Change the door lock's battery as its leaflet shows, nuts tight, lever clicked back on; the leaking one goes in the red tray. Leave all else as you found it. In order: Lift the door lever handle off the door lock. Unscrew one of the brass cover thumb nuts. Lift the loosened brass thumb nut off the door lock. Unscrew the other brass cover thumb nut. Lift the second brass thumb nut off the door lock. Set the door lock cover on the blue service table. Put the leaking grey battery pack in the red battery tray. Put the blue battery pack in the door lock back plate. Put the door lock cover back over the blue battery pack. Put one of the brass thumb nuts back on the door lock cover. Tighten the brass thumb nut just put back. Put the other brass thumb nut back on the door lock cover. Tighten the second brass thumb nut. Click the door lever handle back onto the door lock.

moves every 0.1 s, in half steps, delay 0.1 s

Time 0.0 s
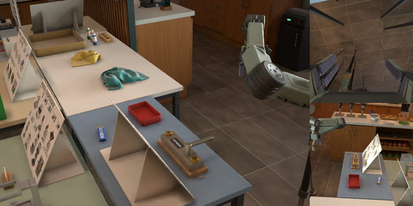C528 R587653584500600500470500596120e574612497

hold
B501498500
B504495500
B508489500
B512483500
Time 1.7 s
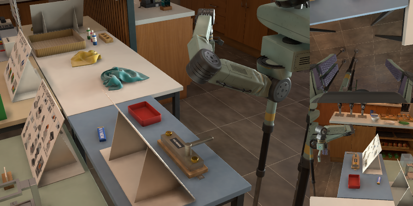C528 R540653620500600500470500596120e527612533

B526463500
B522468500
B520471500
B517476500
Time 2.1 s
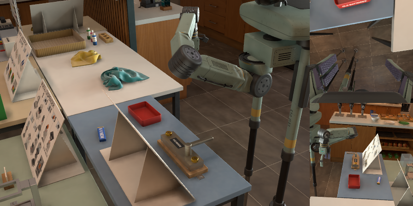C528 R526653631500600500470500596120e513612544

B514481500
B509487500
B505492500
hold
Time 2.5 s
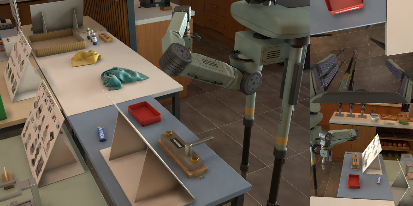C528 R520653636500600500470500596120e507612548

hold
hold
hold
hold
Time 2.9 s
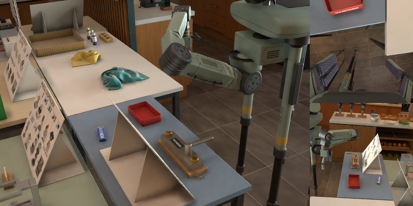C528 R520653636500600500470500596120e507612548

R499500480500500500460
R499500458500498500460
R499500427500498500460
R498500405500496500460
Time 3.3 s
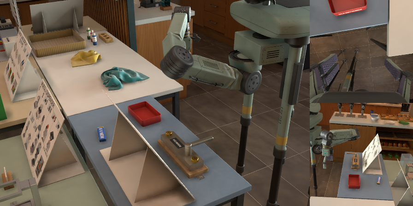C528 R520653627500600500470500595110e510615540

R498500395500496500460e566526400
R496500391498496500460e588512397
R498500391498496500460e606504401
R498500391498496500460e616500412
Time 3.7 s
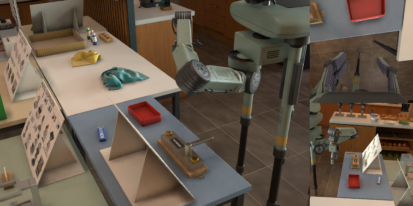C528 R519653605500600501467499594074e527619519

R496500391498496500468e631494420
R496500391498496498500e634496435
R498500393498496498500e634496449
R498500393498496500500e636492463
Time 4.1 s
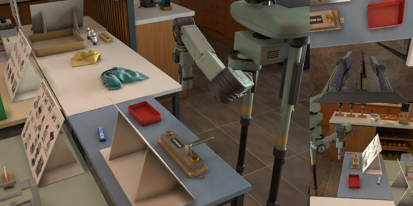C528 R518653582500600501464499593042e555620504

R498498395498496500500e626492476
R498498393498496500500e615498487
R496500393498496500500e605496496
R496500393498496500500e598490505
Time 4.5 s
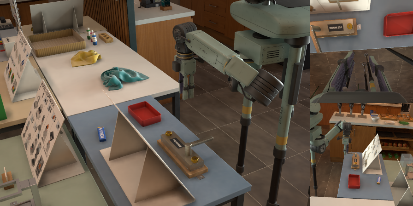C528 R517653559500600501461499592042e580619500

R498500393498496500500e584494507
R496500391498496502500e573492512
R496500391498496502500e561494512
R496502391498496500500e541504507
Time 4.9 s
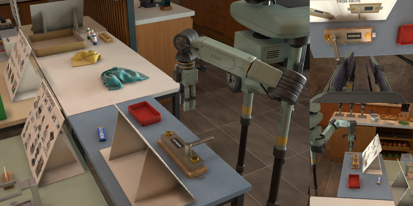C528 R517653537500600501459499591042e596618502

R496506393498496500500e528512502
R496514395498496500500e529496508
R496526405498496500500e525496507
R498536421496496499500
